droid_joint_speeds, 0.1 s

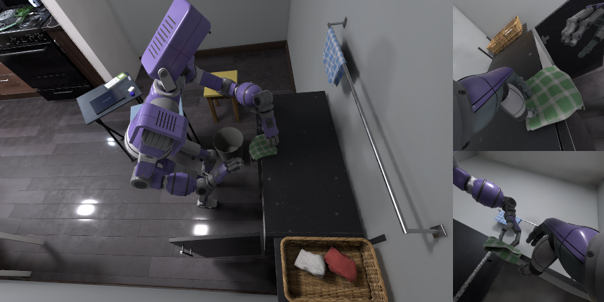R joints -11 9 1 106 -20 48 27, 340 -141 788, 88 37 -31, 28 12 95, 56, tips 15 12 124, 21 82 126, 4 83 126, -13 83 122. L joints 69 19 -45 99 -125 77 155, 496 -24 817, 6 1 -100, -26 97 0, 30, tips 15 -24 124, 21 -70 126, 4 -69 125, -13 -70 122. Torso joints 384. Base. Camera 439 -645 1750, -15 52 -84, 99 4 -15

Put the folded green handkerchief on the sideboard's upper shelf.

[0.00, 0.00, 0.00, 0.00, 0.00, 0.00, 0.00, 0.42, 0.000, 0.000, 0.000, 0.000, 0.000, 0.000, 0.000, 0.000, 0.000, 0.000, 0.000, 0.000, 0.09, 0.00, 0.03, -0.24, 0.27, -0.02, -0.42, 0.68, 0.000, 0.000, 0.000, 0.000, 0.000, 0.000, 0.000, 0.000, 0.000, 0.000, 0.000, 0.000, 0.000, 0.000, 0.000, 0.00]
